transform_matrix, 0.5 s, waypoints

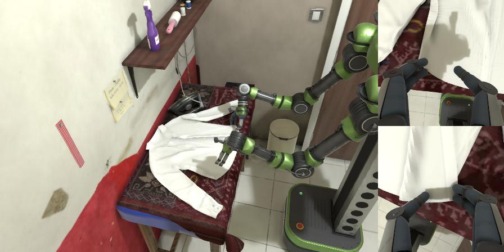R 651 -86 22, 28 20 -94, 50 -86 -3, 45, tips 0 -32 146, 12 30 147, -12 30 146. L 668 248 89, 40 8 -91, 1 -100 -8, 50, tips 0 34 146, 12 -33 146, -12 -33 147. Camera 436 1184 1233, 28 -68 -68, -95 -30 -9
right matrix: 0.819 0.502 0.277 0.651 0.464 -0.864 0.195 -0.086 0.337 -0.031 -0.941 0.022; gripper: 0.045; thumb: 0.000 -0.032 0.146; index: 0.012 0.030 0.147; middle: -0.012 0.030 0.146
left matrix: 0.917 0.007 0.400 0.668 -0.027 -0.996 0.080 0.248 0.399 -0.085 -0.913 0.089; gripper: 0.050; thumb: 0.000 0.034 0.146; index: 0.012 -0.033 0.146; middle: -0.012 -0.033 0.147

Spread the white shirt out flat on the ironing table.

right matrix: 0.881 0.456 0.123 0.678 0.442 -0.888 0.126 -0.128 0.167 -0.057 -0.984 0.016; gripper: 0.046; index: 0.012 0.031 0.146; middle: -0.012 0.032 0.147
left matrix: 0.917 0.007 0.400 0.669 -0.027 -0.996 0.081 0.248 0.399 -0.085 -0.913 0.089; index: 0.012 -0.034 0.146
